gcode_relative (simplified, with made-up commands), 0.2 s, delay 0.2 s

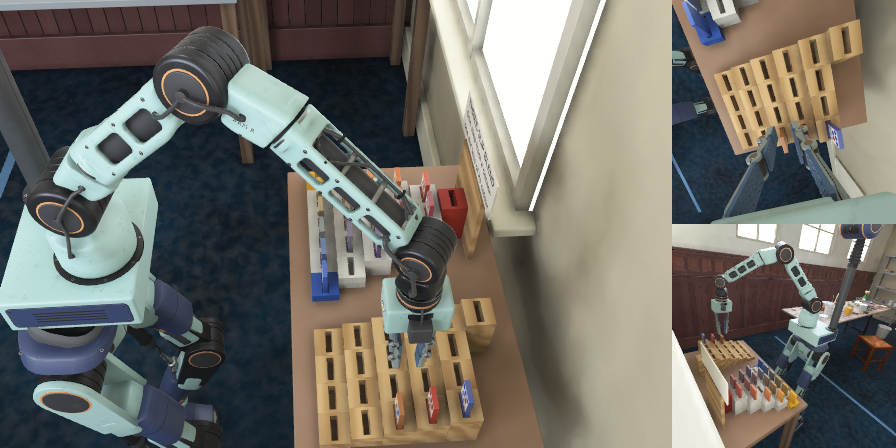R 537 -208 170, 1 1 -100, 100 0 1, 26. Base. Camera 383 -730 1153, 4 63 -78, 100 -7 0

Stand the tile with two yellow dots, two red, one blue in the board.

G91 G1 X-2.9 Y-11.9 Z-14.0
